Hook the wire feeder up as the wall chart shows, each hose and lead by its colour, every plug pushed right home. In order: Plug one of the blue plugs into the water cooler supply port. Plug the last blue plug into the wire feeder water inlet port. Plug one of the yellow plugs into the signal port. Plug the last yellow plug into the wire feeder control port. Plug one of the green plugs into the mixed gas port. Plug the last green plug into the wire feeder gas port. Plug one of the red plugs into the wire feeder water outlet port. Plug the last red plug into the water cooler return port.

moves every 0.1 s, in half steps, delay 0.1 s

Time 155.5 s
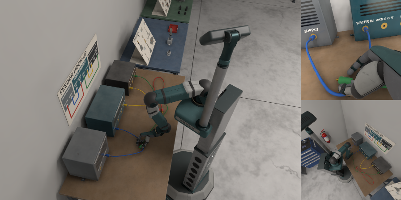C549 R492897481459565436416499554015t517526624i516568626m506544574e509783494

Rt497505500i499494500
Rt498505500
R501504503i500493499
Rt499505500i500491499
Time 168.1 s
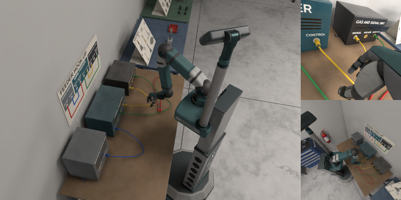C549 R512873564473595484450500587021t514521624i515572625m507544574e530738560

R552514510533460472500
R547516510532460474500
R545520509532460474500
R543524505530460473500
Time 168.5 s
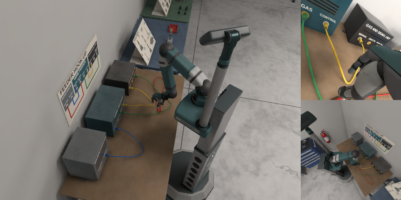C549 R524876566494600504426493567021t514521624i515572625m507544574e532742565

R538526505530458473500
R532528504529458475500
R521528502525464479500
R511524501517474484500
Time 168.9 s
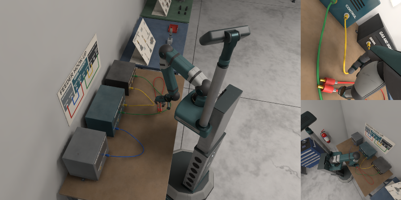C549 R532882568508596526408497540021t514521624i515572625m507544574e531750568

R504514500509486491500
hold
hold
hold
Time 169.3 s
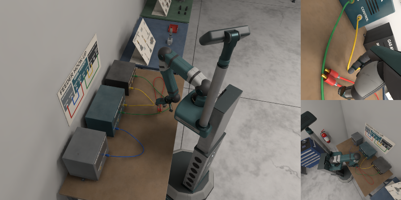C549 R533884568511594533405500531021t514521624i515572625m507544574e531752568

R492506511
R480512524
R473520533500502500500
R469526536
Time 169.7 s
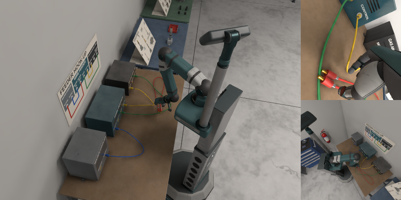C549 R529887573511594533405500532021t514521624i515572625m507544574e531753569

R473526529
R482524520
R493524510
R498526504
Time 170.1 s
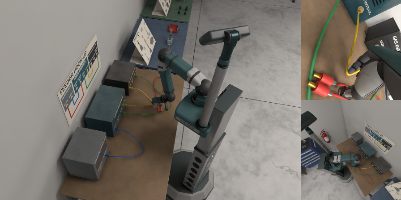C549 R525893577511594533405500533021t514521624i515572625m507544574e531757570

R497520501
R496514498
R488506496500498500500
R482504491498496499500
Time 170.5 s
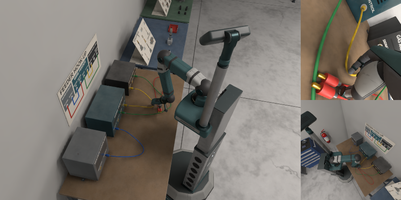C549 R524895577510594533405499532020t514521624i514570625m507544574e530760570

R477504488498494499500i501502501
R480504487498492499500
R492502485i501505501
R503502481i501506501
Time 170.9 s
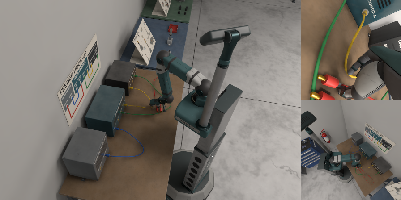C549 R521895575509594533404500529020t514521624i515569625m507544574e528759567

R508502477498496499500i501506501
R508502473500494500500
R501504473500494500500i502501500
R493504476498494499500t501501500
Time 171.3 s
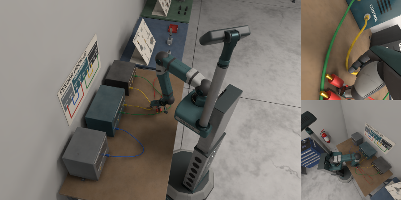C549 R522895571508594534403499526023t514521624i514575626m507544574e526761566

R487504482498494499500i502498500
R484504487499494497500i502498500
Ri502498500
R496504495
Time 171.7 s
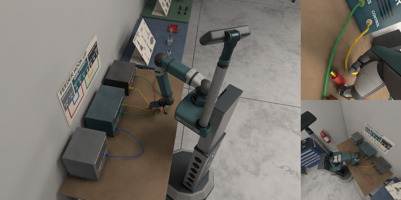C549 R520895569507594534403499523021t515522624i515572625m507544574e525760564

hold
hold
R498504495
hold
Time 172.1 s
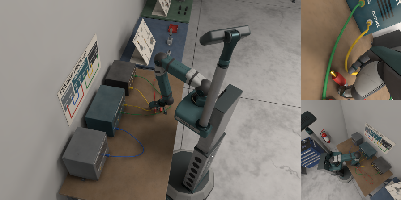C549 R520895569507594534403499523021t515522624i515572625m507544574e525760564

R502496496i501500501
R505490498500500500500
R507490499500502500500
R510492499
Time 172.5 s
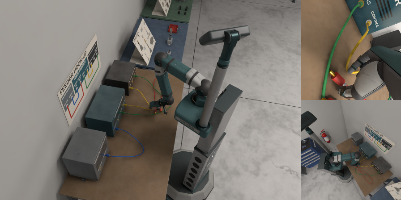C549 R520894569507594534403499523021t515522624i516573626m507544574e525759564

R508498489500498500500
R505504478500496500500
R502510479498496499500i499500500
R500510487i499500499
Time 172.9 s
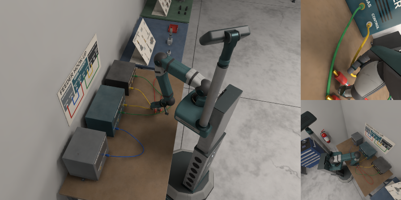C549 R522894565507594534402500521021t515522624i516572626m507544574e524760563

R500510496500498500500
R498510499
R498506499
hold
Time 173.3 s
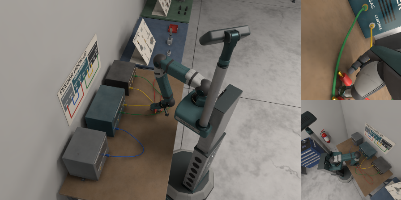C549 R522896565507594534402500521021t515522624i515572625m507544574e523762562

R500502500
hold
Rt501505500i500496500
Rt500505500
Ri500496500
R499500502t501506500i500496500
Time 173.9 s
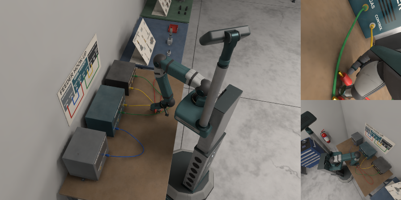C549 R522896565507594534402500521016t514524625i515569625m507544574e523762562

Rt501505500i500496500
Rt501505500i500496500
Rt501505500i500496500
Rt500505500i500496500
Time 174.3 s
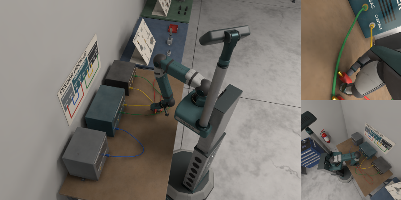C549 R522896565507594534402500521009t515529625i515564625m507544574e523762562

R500502500t500506499i500496500
Rt500506499i500496500
Ri501496499
Rt502516495i502485495m500500498
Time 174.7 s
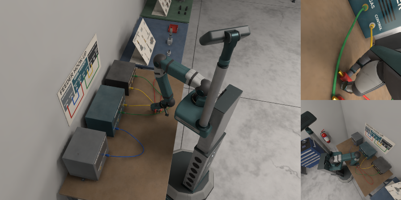C549 R522896565507594534402500521005t514533625i515561626m507544574e523762562

Rt504526489i505476489m500500497
R500500500498502499500t504526489i505476489m500500497
R499500502493510501500t502518493i503483493m500500497
R499498502486518504500t501509497i502491497m500500497
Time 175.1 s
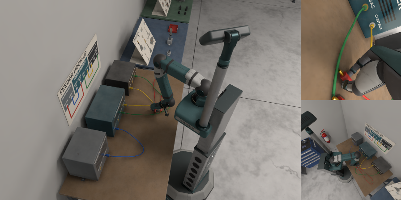C549 R522896565507594532402500522002t515535624i515560625m507544571e524762562

R500498504480528507500t501504499i501496499m500500497
R500500504475534509500t501503499i501497499m500500497
R502500505475538512500i500497499m500500497
R502500505477538513500t501503499
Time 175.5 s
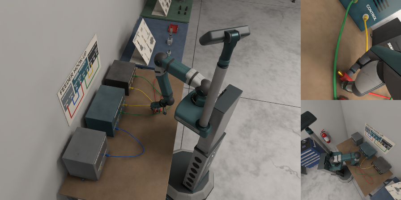C549 R522896565507599516409500543004t515533624i516561625m507544567e525759564

R502500505477538513500m499500500
R503500504479538514500m500500501
R505500503480538516500
R505500503482538517500
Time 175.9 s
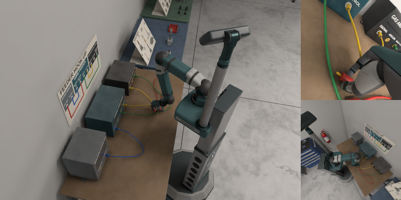C549 R522896565499600498425500566005t515533624i515561625m506544567e527759566

R504500505482538520500
R505502503483538523500
R508502502485538524500
R508502502487536525500
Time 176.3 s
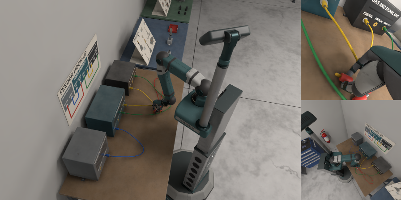C549 R522896565481597488447500585005t514533624i515561625m507544567e528763569

R508504502488534527500
R506504501488534530500
R507504499490532531500
R507506499491530534500
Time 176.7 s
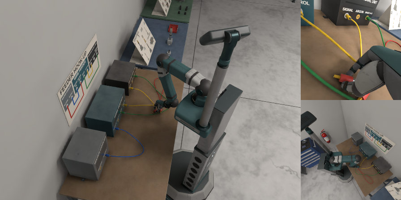C549 R523896565458590487471500596005t514533624i515562625m507544567e529771570

R507508499493530537500
R507508499495526538500t502503500
R505508498496520532500t502504500i501495499
R504506500498514524500i501494498
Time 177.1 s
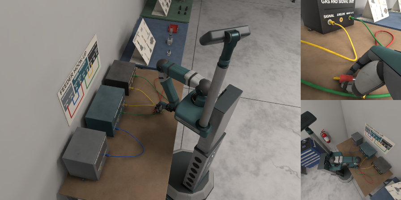C549 R523896565435575494491500600005t515533624i515562625m507544567e530784571

R504506500501508514500t501504499m500500499
R502504501
hold
hold
